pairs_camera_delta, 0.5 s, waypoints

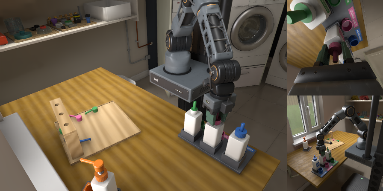R 262 82 732, 5 84 55, 92 -25 29, 36. Base. Camera 647, -5 -83 -55

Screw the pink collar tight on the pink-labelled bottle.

position x=+0 y=+1 z=+0 rotation rx=-0.9 ry=-15.2 rz=-10.0 grip=+4
